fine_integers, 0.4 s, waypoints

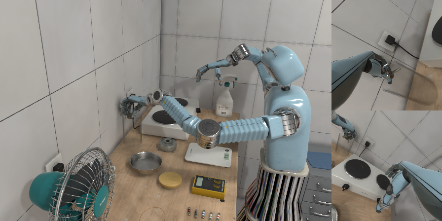R 430 -240 283, 0 0 -100, 98 -18 0, 108, tips 16 23 126, 25 155 127, 7 155 127, -11 156 122, -28 156 103. L 786 86 167, 33 19 -92, -81 56 -17, 25, tips 16 -69 126, 25 -111 127, 6 -111 127, -12 -105 122, -28 -108 107. Camera 302 1307 777, 22 -89 -41, -97 -25 3
42992,-23987,28339,-24089,-20160,34,10800,1610,2281,12634,2489,15524,12731,652,15511,12730,-1138,15583,12245,-2802,15588,10298,78635,8554,16681,-13083,24202,182,2516,1582,-6919,12636,2529,-11065,12736,622,-11104,12713,-1157,-10457,12246,-2790,-10754,10650

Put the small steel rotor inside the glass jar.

42996,-23991,28337,-24085,-20168,32,10800,1608,2282,12634,2492,15526,12730,655,15507,12731,-1141,15580,12247,-2805,15589,10297,78596,8508,16513,-13078,24212,184,1029,1632,-7469,12586,2479,-10515,12686,622,-10754,12663,-1158,-10438,12240,-2784,-10738,10648
